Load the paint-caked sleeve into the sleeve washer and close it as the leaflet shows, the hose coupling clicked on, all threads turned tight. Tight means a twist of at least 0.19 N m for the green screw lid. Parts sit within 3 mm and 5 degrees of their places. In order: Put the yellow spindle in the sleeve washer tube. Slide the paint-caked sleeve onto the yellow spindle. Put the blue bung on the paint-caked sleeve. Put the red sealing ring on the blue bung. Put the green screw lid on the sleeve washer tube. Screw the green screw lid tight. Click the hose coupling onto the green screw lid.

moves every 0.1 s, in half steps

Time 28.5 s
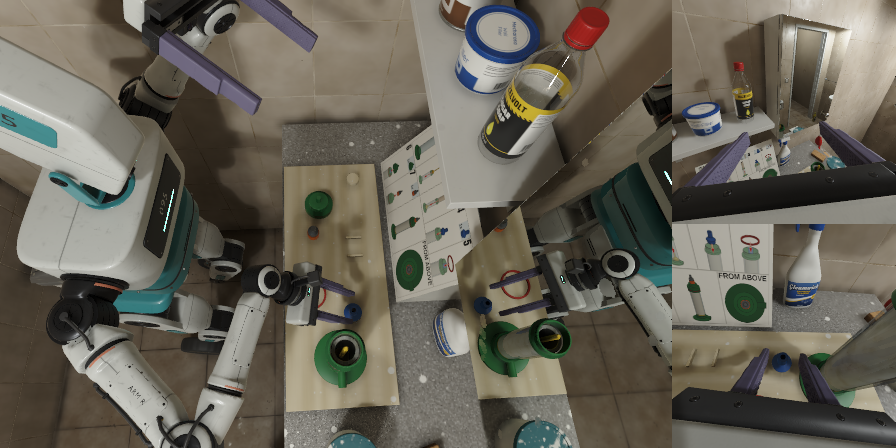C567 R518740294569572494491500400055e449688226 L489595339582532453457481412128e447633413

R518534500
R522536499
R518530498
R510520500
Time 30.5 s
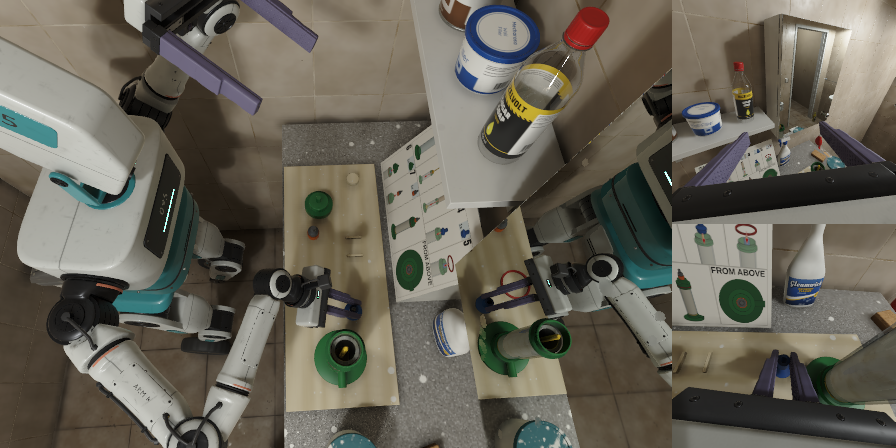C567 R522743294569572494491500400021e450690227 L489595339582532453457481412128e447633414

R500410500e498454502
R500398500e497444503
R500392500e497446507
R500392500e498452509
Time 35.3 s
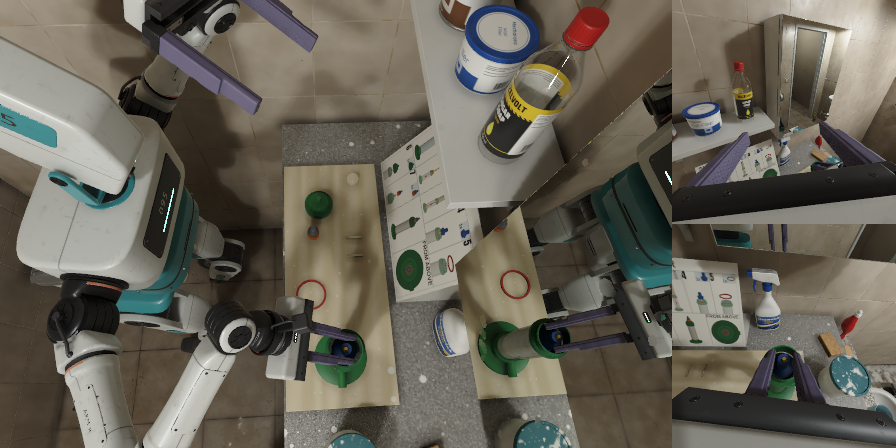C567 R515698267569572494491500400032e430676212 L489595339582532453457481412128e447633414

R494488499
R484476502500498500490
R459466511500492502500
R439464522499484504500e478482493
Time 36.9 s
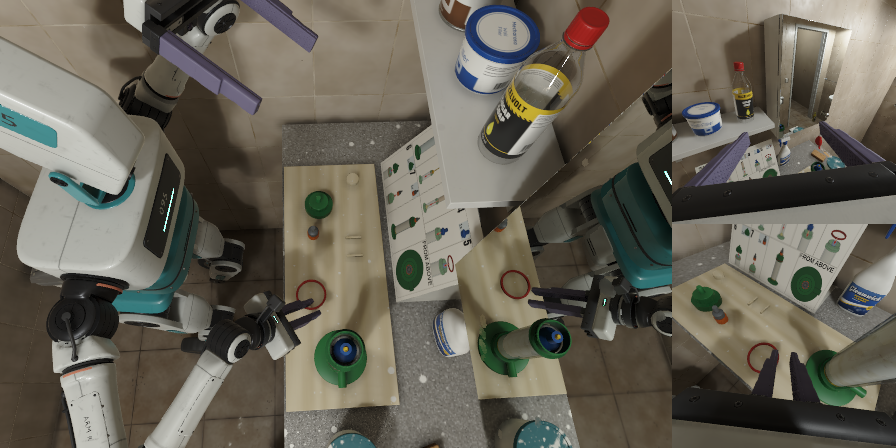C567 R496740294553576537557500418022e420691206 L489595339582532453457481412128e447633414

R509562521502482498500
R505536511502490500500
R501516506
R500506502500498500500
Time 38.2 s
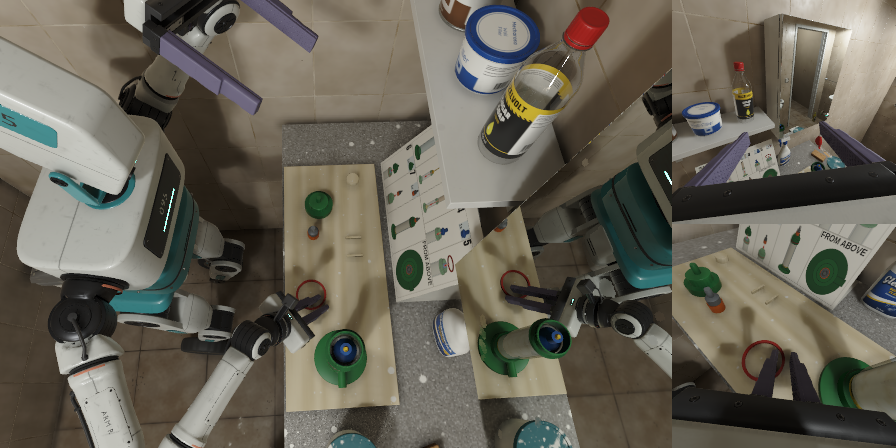C567 R500755300550576542563500423022e426698209 L489595339582532453457481412128e447633414

hold
R502502500
hold
hold
hold
R500500500500500500478
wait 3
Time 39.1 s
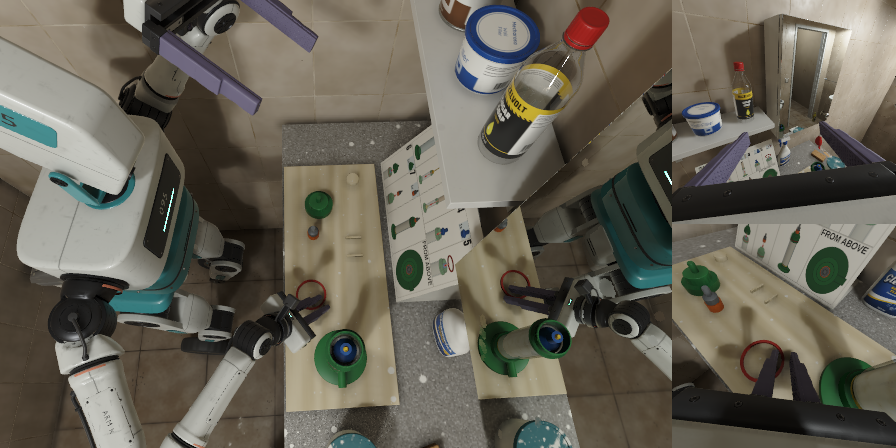C567 R501756300550576542563500423022e426698209 L489595339582532453457481412128e447633414

hold
hold
hold
hold
R500492500
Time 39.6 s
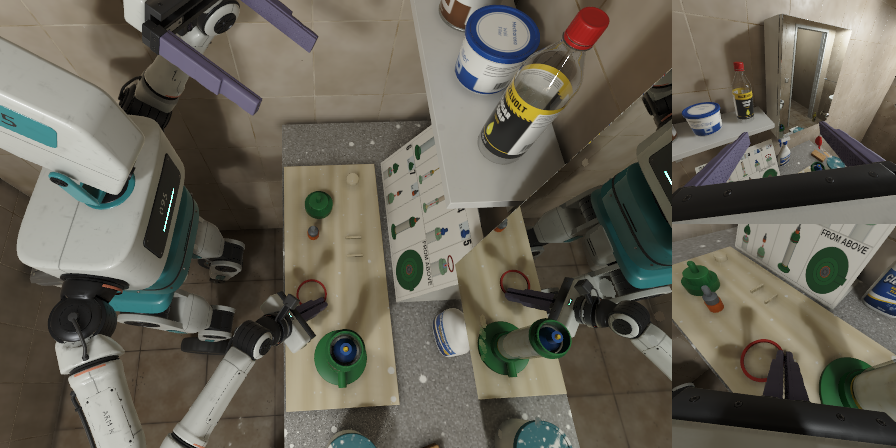C567 R501756300550576542563500423004e426698209 L489595339582532453457481412128e447633414

R500480500
R500458500e502476500
R500434502
R500412500500506500500
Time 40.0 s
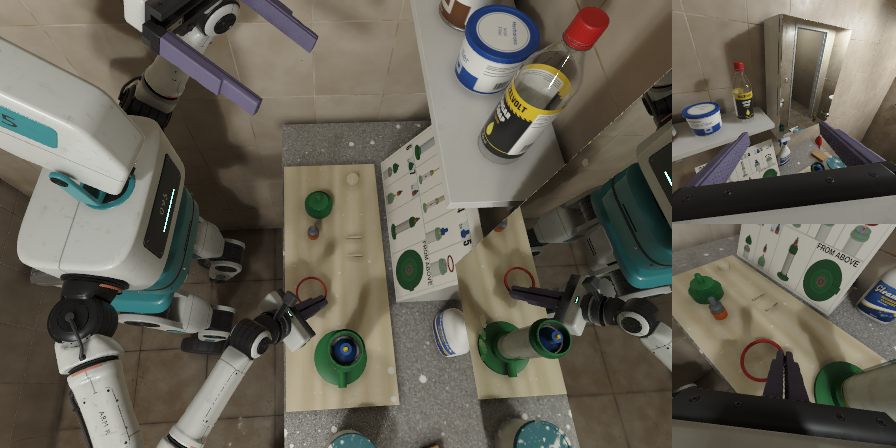C567 R501747300551576542563500423004e426694209 L489595339582532453457481412128e447634414

R502398498500514500500
R503392495500522500500
R505392493500526500500
R504392491500526500500e522448517
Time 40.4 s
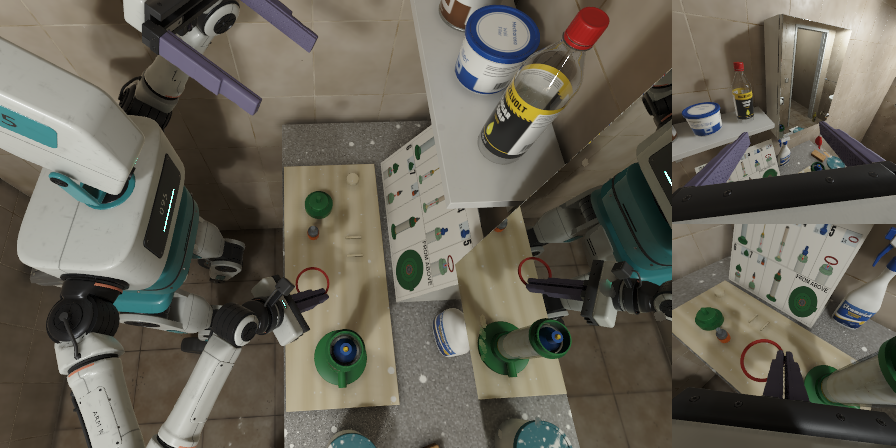C567 R501724299556575534551500414004e429686210 L489595339582532453457481412128e447633413

R506392488500526500500e523442521
R508394482500528500500e522444524
R511396469500530500500e515448521
R517406449498532500500
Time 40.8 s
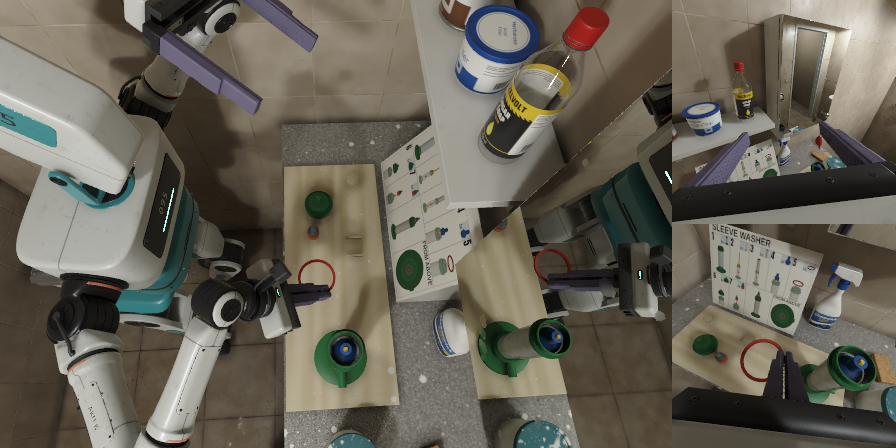C567 R503701294562575521532500405004e433674215 L489595339582532453457481412128e447633414

R522422427498534500500
R527446410500534500500
R532470398500534498500
R532488396500530498500
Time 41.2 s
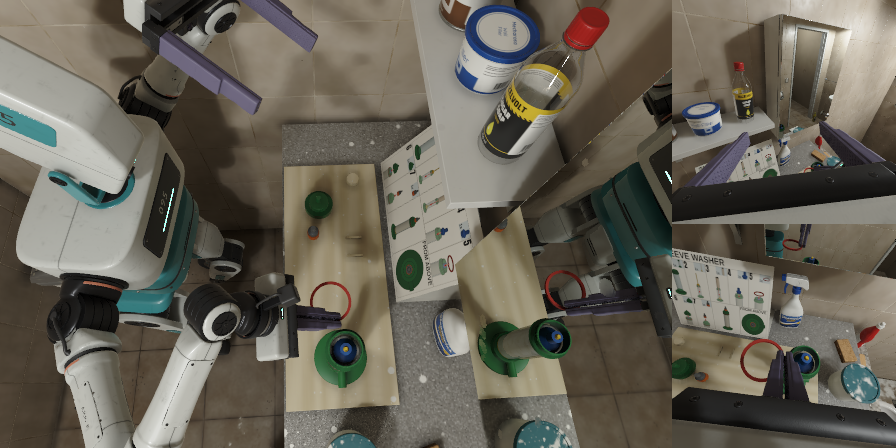C567 R509688276565576505507500400004e431671214 L489595339582532453457481412128e447633414

R529502403500526500500
R523508421500520500500
R515506449498512498500
R508502473498506498500
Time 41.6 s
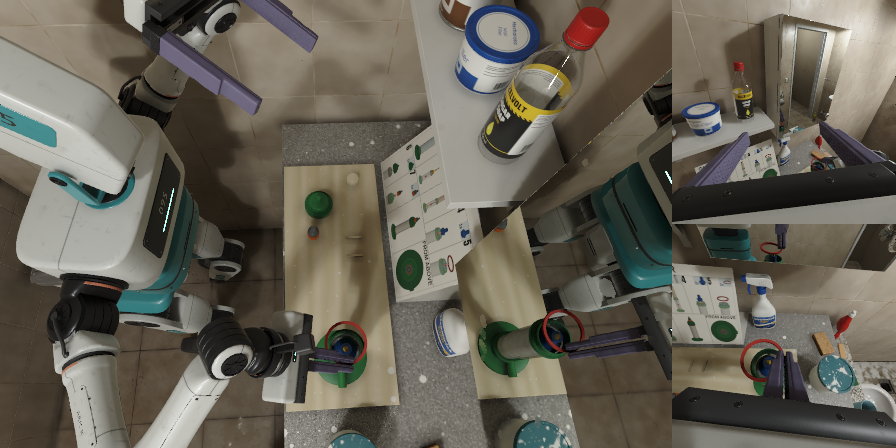C567 R514689259565576496493500400004e427673211 L489595339582532453457481412128e447633414

R504502489
hold
hold
hold
hold
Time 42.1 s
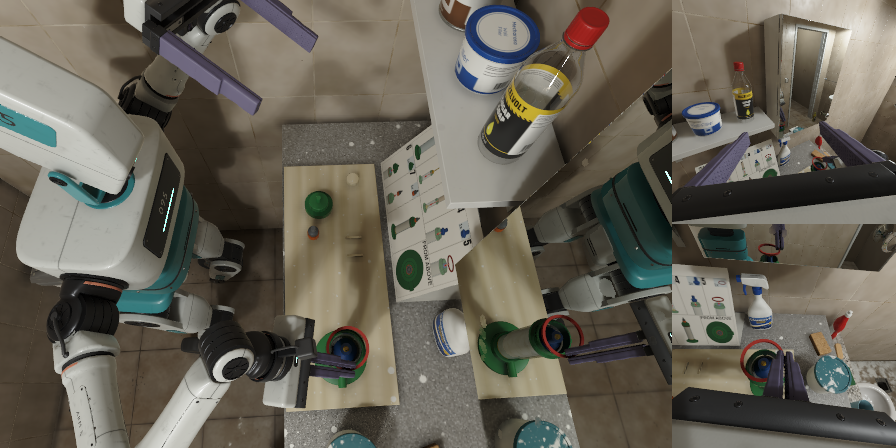C567 R514689258565575494492500400004e427674211 L489595339582532453457481412128e447633414

R498512500498500500500
R498524500494500501500e498498500
R500528500494500501500
R500524500496500501500
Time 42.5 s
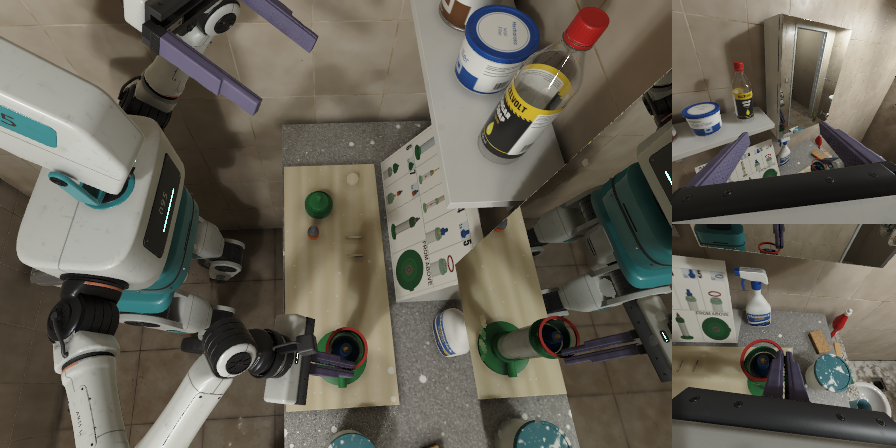C567 R514693258565576492492497400004e426674211 L489595339582532453457481412128e447633414

R498520500
R498516500
R500508500
hold
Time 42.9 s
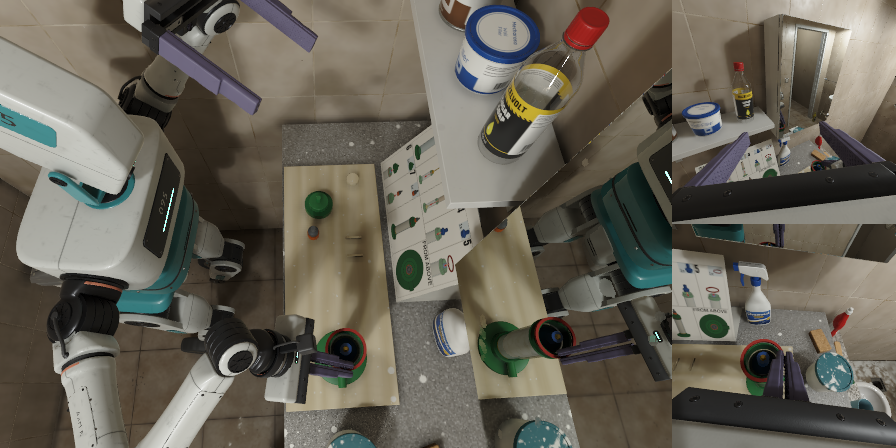C567 R514696258565575492492496400004e426675210 L489595339582532453457481412128e447633414

hold
R502504500500500500510
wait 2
L502500500
R500504502
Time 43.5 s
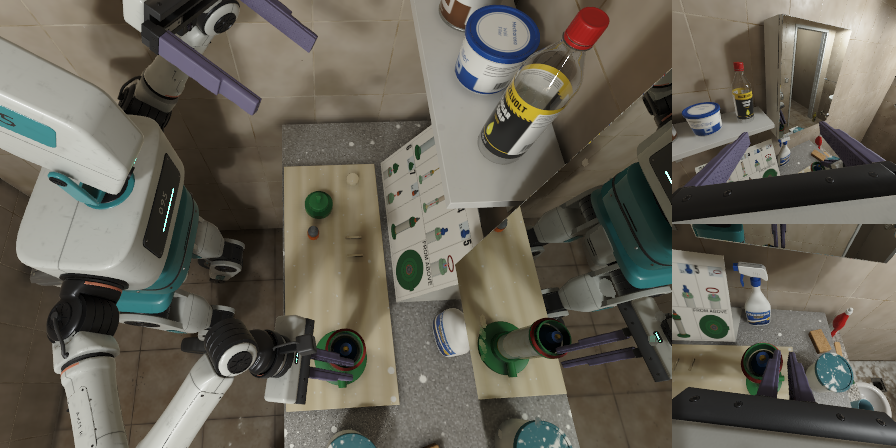C567 R514696258565575492492496400014e426675210 L489595339582532453457481412128e447633414

hold
hold
R494494501500500502500
R485482505498500502540
R466464514497496505540
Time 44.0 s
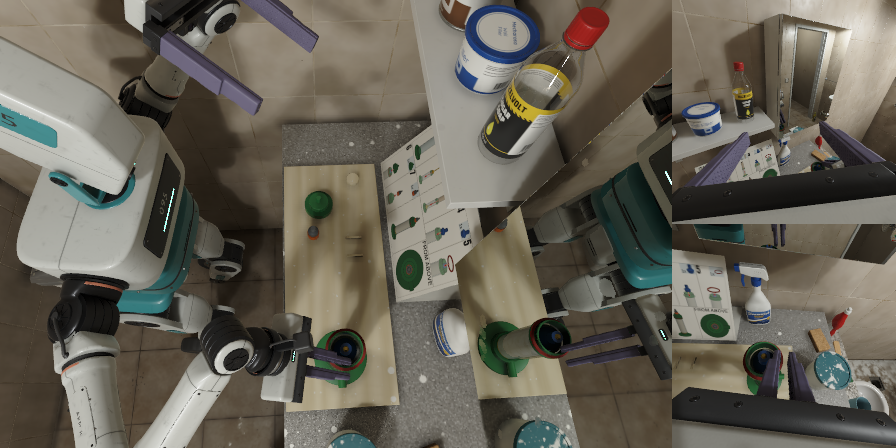C567 R511694259564576491492495400016e426674210 L490595339582532453457481412128e447633414

R448454526494490508540
R434456544489484513540
R423468558487480515537
R421476569487478517500e516454527
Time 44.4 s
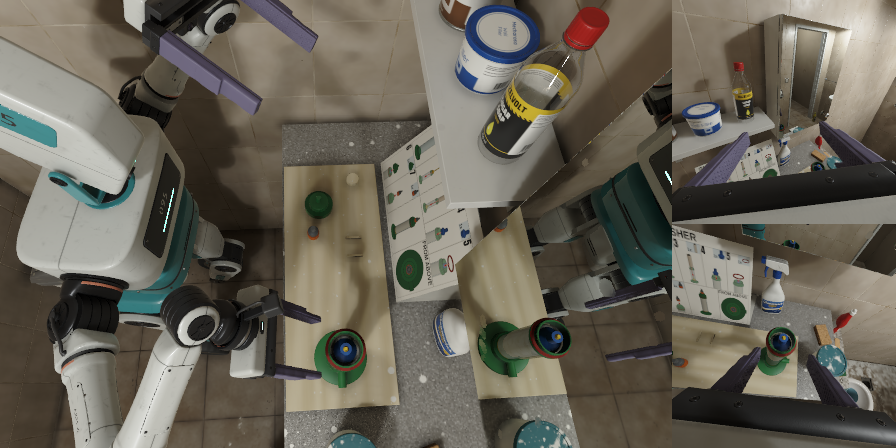C567 R496685269559581493505487401085e428668213 L489595339582532453457481412128e447633414

R422478573486478518500e509436533
R430488580486476520500e505426540
R437500586486474522500e506428546
R453514591488472521500e518440553
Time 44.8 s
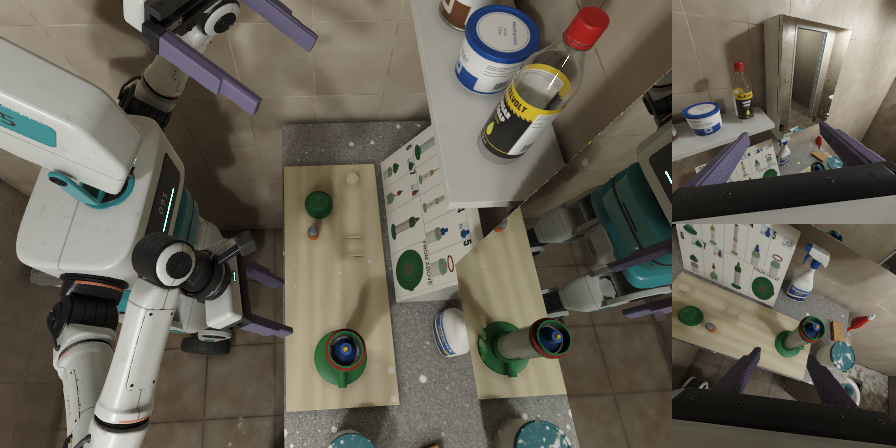C567 R482683286548587493526479406085e430653222 L489595339582532453457481412128e447633414

R469526591488472521500e534458560
R486540593490472519500
R500550592492472518500
R512558588494472518500
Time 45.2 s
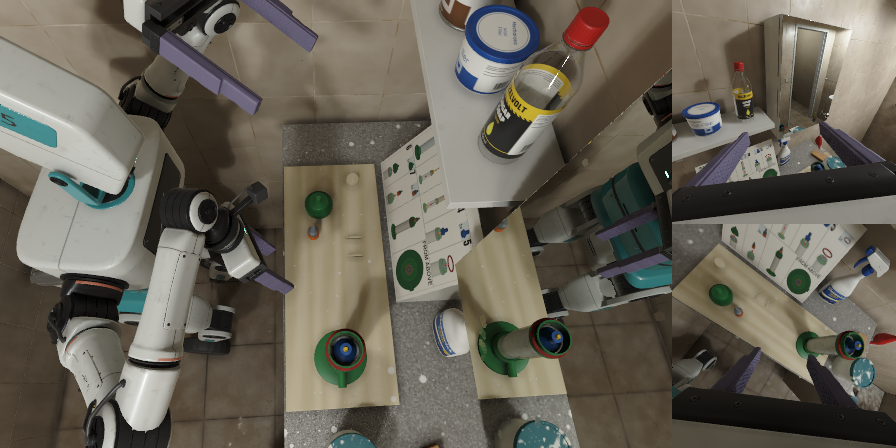C567 R479691304538592494545476414085e440647236 L489595339582532453457481412128e447633414

R519562584493474516500
R523564583495476513500
R523562583495476513500
R523562583497474515500
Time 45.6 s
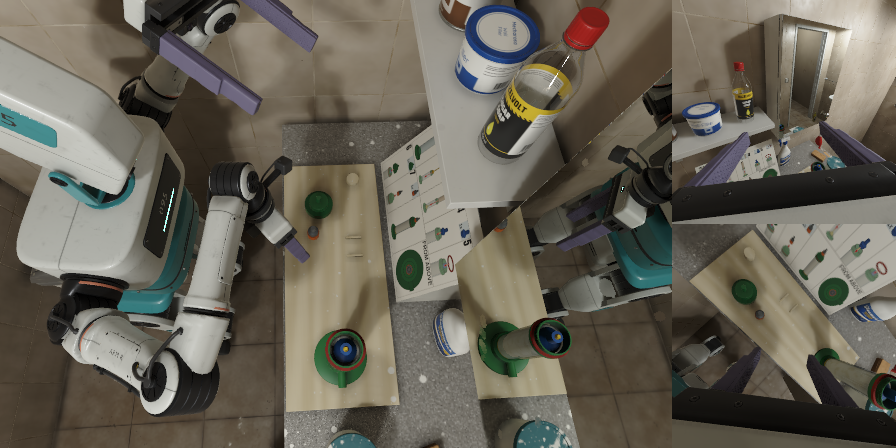C567 R484706324526597496565479427085e452651252 L489595339582532453457481412128e447633414

R523562583497474515500
R525562583499474513500e535530574
R525562583499474513500
R523562581499474513500
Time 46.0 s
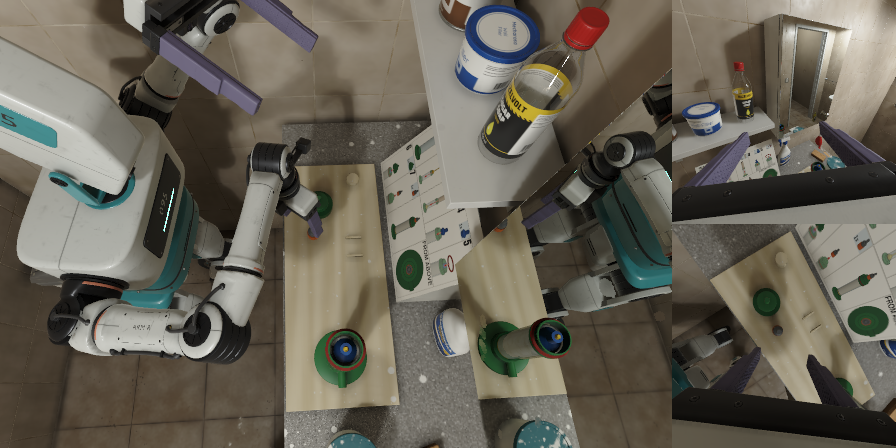C567 R489720343515599497580486442085e460658269 L489595339582532453457481412128e447633413

R523562581501476512500
R525560583501476512500
R525560583501474512500
R523556575503476512500
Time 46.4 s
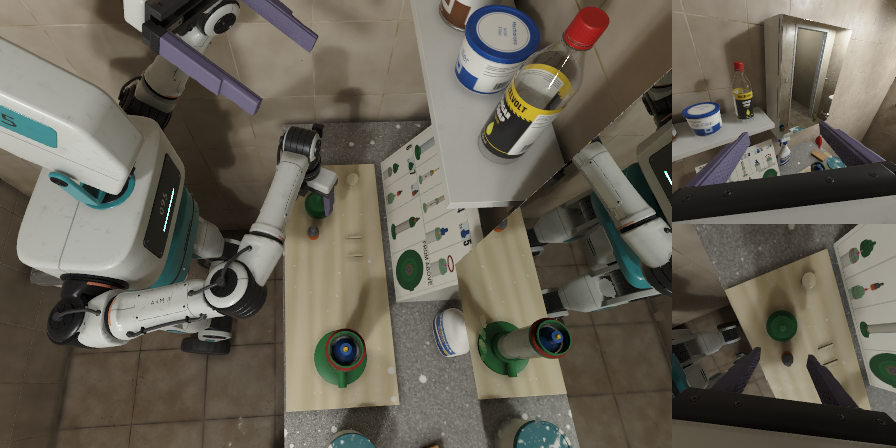C567 R493732358506600498590494456085e464668289 L489595339582532453457481412128e447633413

R521550565502480510500
R515536546501484506500
R509520529502490502500
R507508513
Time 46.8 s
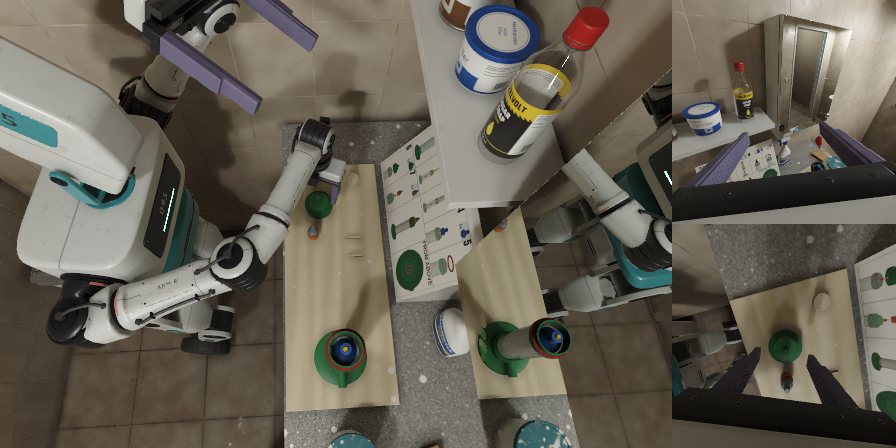C567 R496740369500600500595500467085e463675302 L489595339582532453457481412128e447633413

hold
hold
R502500500500500500500
hold
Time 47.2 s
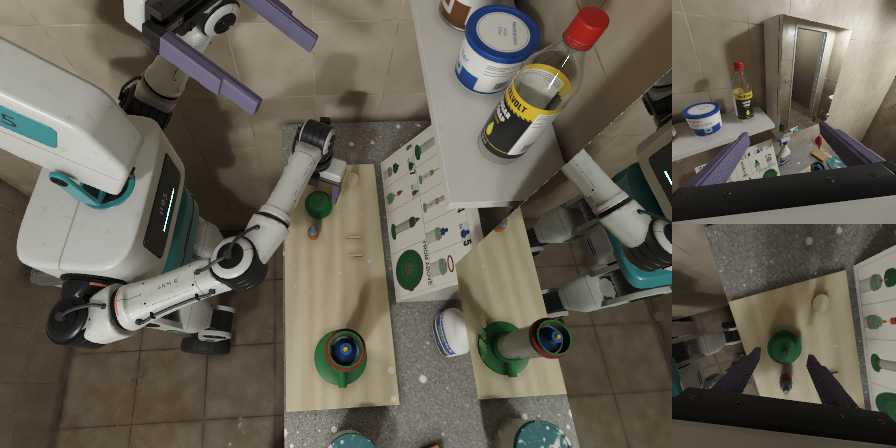C567 R496740369500600500594500467085e463676302 L489595339582532453457481412128e447633414

hold
hold
R500508500
R502518500
R502532498
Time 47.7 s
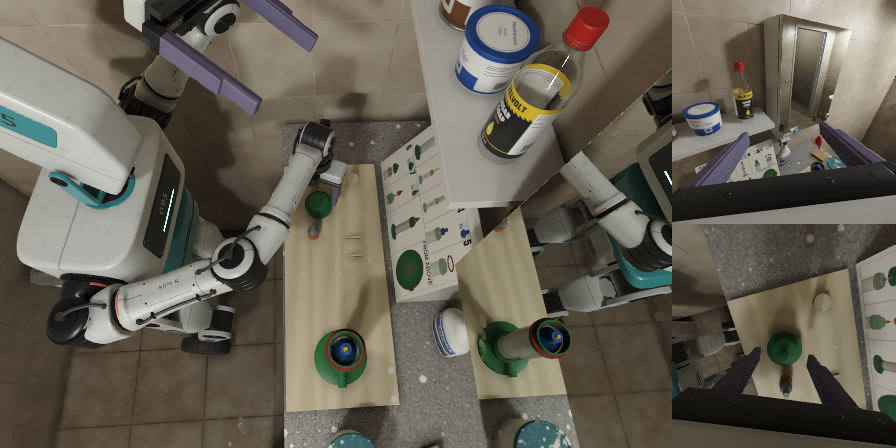C567 R497743369500600500594500467085e463677302 L489595339582532453457481412128e447633414

R502542498
R502540500
R500532500
R500524500
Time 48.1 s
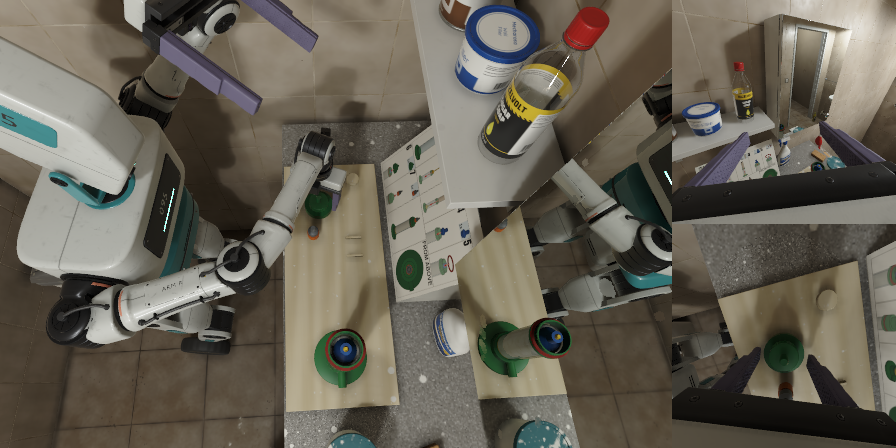C567 R497751369500600500595500467085e464681302 L489595339582532453457481412128e447633414

R500516500
R500508500
hold
hold
R500500500500500500460
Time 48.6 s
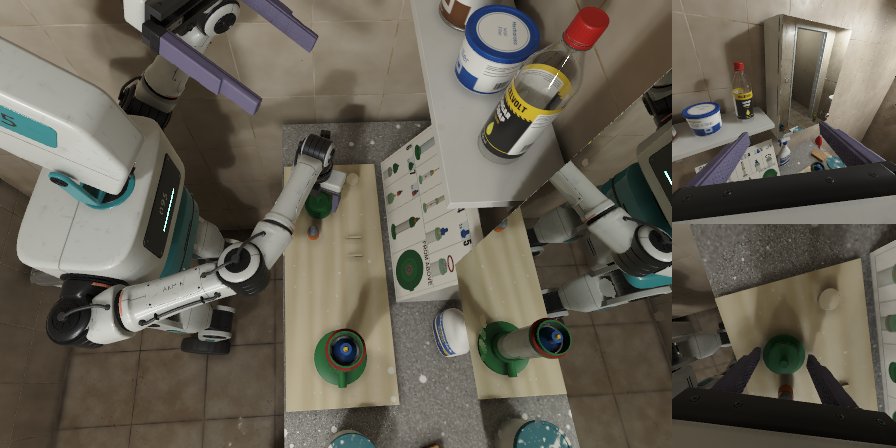C567 R497753369500600500594500467085e464682301 L489595339582532453457481412128e447633414

R500500500500500500460
R500500500500500500460
R500500500500500500460
R500500500500500500460
